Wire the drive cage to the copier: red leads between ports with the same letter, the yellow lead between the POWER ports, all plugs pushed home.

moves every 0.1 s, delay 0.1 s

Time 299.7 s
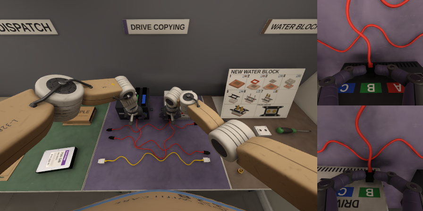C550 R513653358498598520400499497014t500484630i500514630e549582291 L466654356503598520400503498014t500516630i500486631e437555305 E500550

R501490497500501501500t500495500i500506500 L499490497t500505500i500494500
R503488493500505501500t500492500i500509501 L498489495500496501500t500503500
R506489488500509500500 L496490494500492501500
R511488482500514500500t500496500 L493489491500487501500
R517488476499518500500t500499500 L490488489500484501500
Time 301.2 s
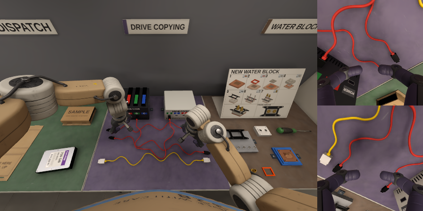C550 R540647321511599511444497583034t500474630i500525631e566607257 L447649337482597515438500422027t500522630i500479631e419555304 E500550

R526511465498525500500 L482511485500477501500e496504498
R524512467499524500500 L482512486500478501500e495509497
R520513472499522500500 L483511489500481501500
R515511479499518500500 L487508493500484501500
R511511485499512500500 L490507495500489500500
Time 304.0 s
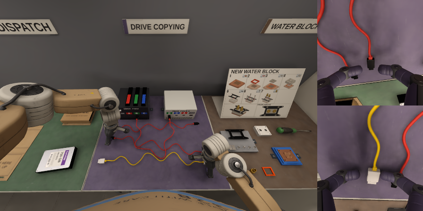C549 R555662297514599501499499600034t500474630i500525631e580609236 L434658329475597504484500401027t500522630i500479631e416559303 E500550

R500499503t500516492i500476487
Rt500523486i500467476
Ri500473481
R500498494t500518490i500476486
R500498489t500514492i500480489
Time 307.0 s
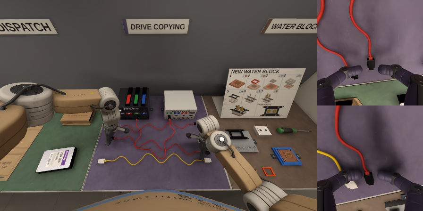C550 R557662312519598492541500591025t500479630i500520630e574607255 L434658329475597504484501401027t500522630i500479631e415559303 E500550

R502500508
R502499510
R502498510
R502498507
hold
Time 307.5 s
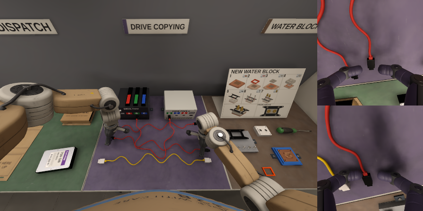C550 R557663317519598492541500591025t500479630i500520630e572606258 L434658329475597504484500401027t500522630i500479631e416559303 E500550

hold
hold
R500499497501493500500
R501499496501487500500
R501499496501485500500
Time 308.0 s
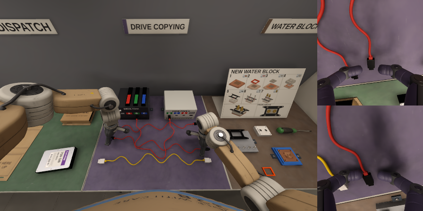C550 R558663317520598494534499594025t500479630i500520630e573606258 L434658329475597504484500401027t500522630i500479631e416559303 E500550

R501499497502485500500
R501499498502484499500
R502499498501485499500t500504500i500497500
R501499497500491500500t500507497i500491496
R500499495t500515492i500478487
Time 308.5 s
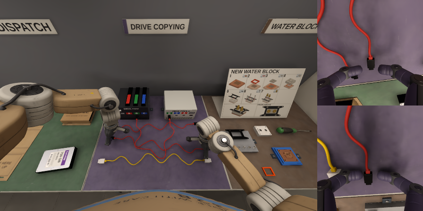C550 R558663316521598501508497600022t500481630i500519630e576607254 L434658329475597504484500401027t500522630i500479631e415559303 E500550

Rt500501501i500500501
R500499498501500500500t500502500i500495499
Rt500505498i500491497
R501499499500500500500t500503498i500493497
Rt500503499i500494499
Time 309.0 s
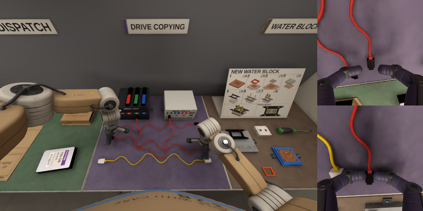C550 R558663315521598502507496600011t500485628i500513628e577607253 L434658329475597504484501401027t500522630i500479631e416559303 E500550

Rt500502500i500496500
Rt500501500i500498500 L500499498
Ri500499500 L501503497498500501500
R501500499t500499499i500501499 L501507497496499501500
Rt500497499i500503499 L501505498
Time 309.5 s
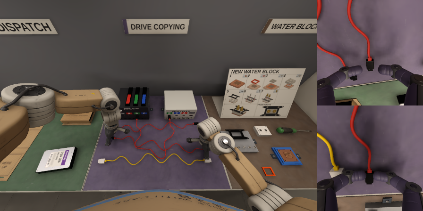C550 R558663316521598502507497600012t500485629i500513629e577607253 L434659329474597502484498401027t500522630i500479631e417560303 E500550

Rt500497500i500503500 L501502499499500500500
R500500499 L501503499
R500500499i500502501 L500505499
R500501499t500499501 L499507498
Rt500505502i500497502 L499506499t500493501i500505500
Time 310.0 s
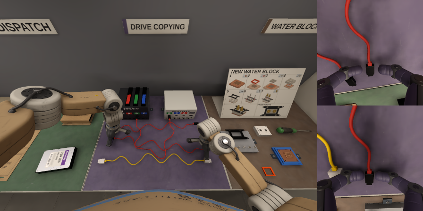C550 R559663315521598502507497600018t500482628i500516629e576607253 L434662329474597500485496401027t500522630i500479631e419562302 E500550

Ri500497502 L500503499
R500500499i500497501 Li500505500
Rt500503499i500494497 Lt500497499i500505500
Rt500512492i500479486 Li500505500
Rt500520485i500469474 Lt500498500
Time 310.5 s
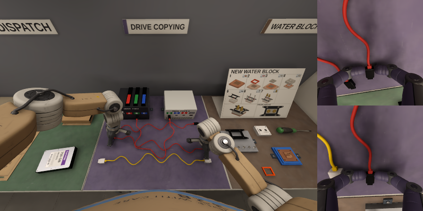C549 R558663316521598501507497600012t500486629i500514630e576607253 L434663329474597501485497401014t500515630i500484630e420563302 E500550

Rt500523482i500467470 Lt500493495i500514492
Rt500524483i500466470 Lt500484488i500526481
R500499500500499500500 Lt500477481i500533470
R497497500500495500500t500523482i500465469 L503496499500504500500t500481485i500530475
R493493502500491500500 L506493500500508500500t500482488i500528480
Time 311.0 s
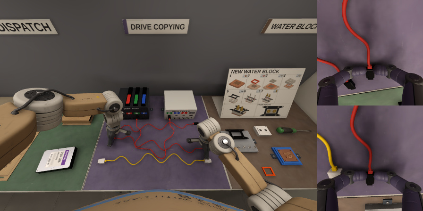C549 R558663316521598501506497600010t500487629i500514630e576607253 L434664329474597501485497401011t500513629i500486629e420563302 E500550

R489488505500485500500t500522483i500466470 L512488501500513500500t500486491i500524484
R486485508500481501500t500519486i500469475 L516485503499516499500t500489494i500520489
R482483513500477501500t500516489i500473480 L521483506499519499500t500490494i500519489
R480482518500474501500t500513492i500478485 L524482508499522499500
R480483521499473501500t500513491 L525483509500523499500
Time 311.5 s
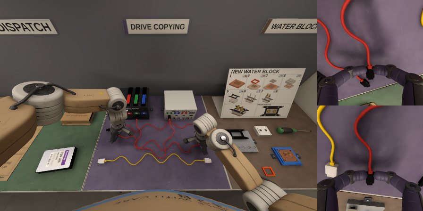C550 R551657320519598508474497597010t500487629i500514630e573607256 L442657331476597507458496409011t500513629i500486630e422559304 E500550

R480484522499471501500t500512492i500479486 L526484511500525499500e517485505
R481486522500470501500t500515490i500476483 L526486511499525500500
R481487524500469501500t500512492i500479486 L527486512499526499500
R480489524500469502500t500515490i500476483 L527488512500526499500
R480490524499469502500t500517488i500473479 L526490513500526499500
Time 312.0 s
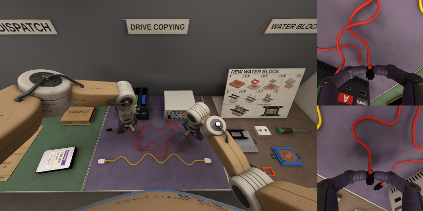C550 R540650333511598515428498569010t500487629i500513630e565604264 L456650338483597515422496437011t500513629i500486630e430552306 E500550

R479492525499470501500t500515490i500476483 L527492514500526499500
R480495525500471501500t500517488i500473479 L526495514499524499500
R480499525500473501500t500519486i500470475 L526499515499523499500
R481502523500475501500t500521484i500467472 L525503514500522499500
R484506517500478501500t500523482i500465468 L520507510500519499500
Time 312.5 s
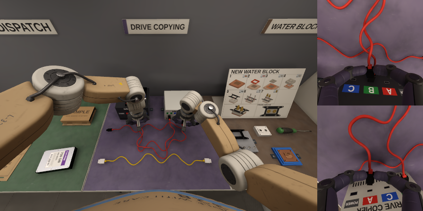C550 R529649346501599516403497524010t500487629i500514630e558597275 L470649346492598519403496477011t500513629i500486630e439550305 E500550

R487508512500481501500 L514509507500516499500t500488492i500521486
R490508507501487501500t500523481 L509508504500511499500t500489494i500519488
R494505504501493501500 L505505502501506500500
R498502501t500522483i500466470 L502502500
Rt500519486i500470475
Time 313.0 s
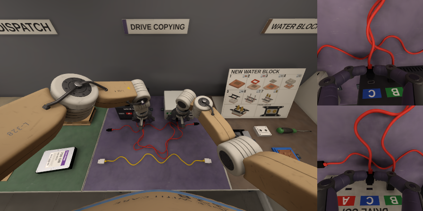C550 R524653352496599516400496499010t500487629i500514630e557591283 L477653350497598521400497498011t500514630i500487630e447554303 E500550

R500499498t500516489i500473480
Rt500513492i500478485
Rt500511493i500481487
hold
R500498498
L498498497
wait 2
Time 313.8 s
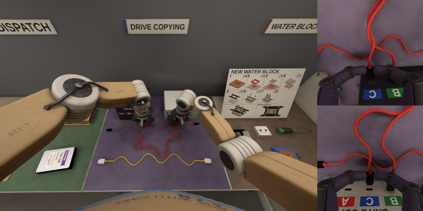C550 R524653352496599516400496499010t500486629i500513630e557591283 L476653350497598521400497498011t500514630i500487630e447554303 E500550

hold
R500497503500500499500 L499498503500500498500
R500496507500500498500 L498498507500500496500
R500497506500500498500 L498498507
R500497504 L498499504
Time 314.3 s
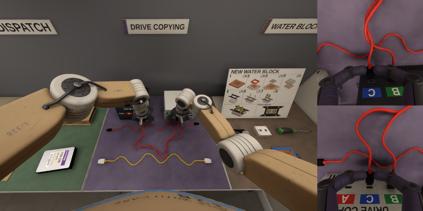C550 R524653353497599516400497499010t500486629i500513630e556589285 L476653352499598521400500498011t500514630i500487630e446554303 E500550

R500498502 L500498501
R500498501 L500498501
R500498501
R500498502t500514491i500478484 L499498502t500487492i500523484
Rt500516489i500474481 Lt500484490i500526481
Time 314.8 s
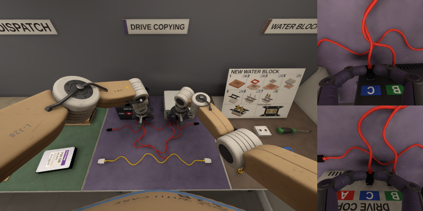C550 R524653355498599516400498499010t500486629i500513630e556587287 L476653354500598521400500498011t500514630i500487630e447555303 E500550

R500498501500500500500t500518487i500471477 Lt500482488i500529477
Rt500521485i500469474 Lt500480485i500531473
Rt500523482i500467469 Lt500478483i500533469
Rt500524481i500465467 Lt500477482i500534467
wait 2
L500498501e502509496
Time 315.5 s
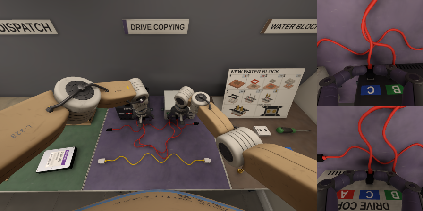C549 R524653356498599516400498499010t500486630i500513630e556587288 L476653354500598521400500498010t500513629i500486630e448555303 E500550

Le501514494
hold
Le501510495
hold
Le499510496
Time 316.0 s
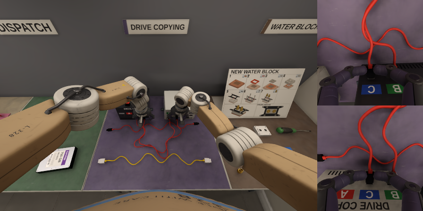C549 R524653356498599516400498499010t500486630i500513630e556587289 L476653355500598521400501498010t500514630i500487630e447560302 E500550

hold
Le495510497
Le493511497
Le492512497
Le493512496
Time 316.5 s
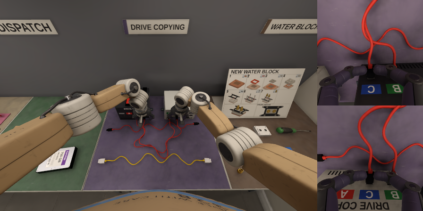C549 R524653356498599516400498499010t500486630i500513630e556587288 L476653355500598521400500498010t500514630i500487630e445565300 E500550

Le492515494
Le493515493
Le494517492
Le496517491
hold
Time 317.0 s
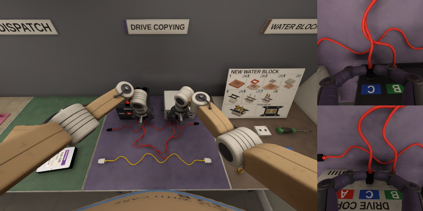C549 R524652356498599516400498499010t500486630i500513630e556587288 L476653354500598521400500498010t500514630i500487630e441573297 E500550

R501499501 L499499501e500505496
L499499502
R500500502
R500500503 L499499503
L499500504
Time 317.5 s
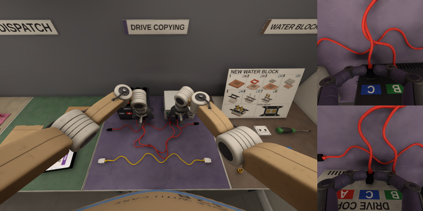C549 R524653357498599516400498499010t500486630i500513630e556586289 L476653355500598521400500498010t500513630i500487630e440577295 E500550

R500500504
R500500505 L499499505
L499499505
R500500506 L499500506
R500500506 L499500506
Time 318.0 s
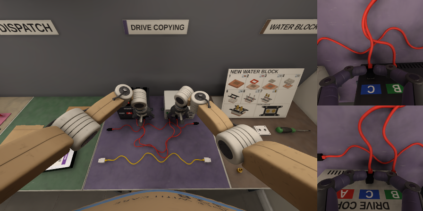C549 R524653358498599516400498498010t500486630i500513630e555585291 L476654356500598521400500498010t500513630i500487630e441576296 E500550

R500500507 L499500507t500477481i500535469
hold
R500500507i500466468 L499500508
R500500508
R500500509 L499499509
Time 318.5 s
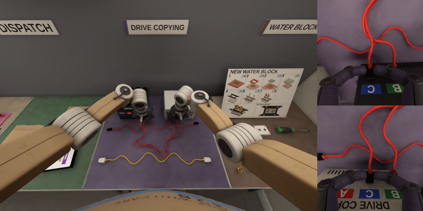C549 R524653359498599516400498498010t500486630i500513630e555584292 L476654357499598521400500498010t500513629i500486630e442575297 E500550

R500500509 L499499510
R500500507
R500500508 L499500507500500499500
L499500508
hold
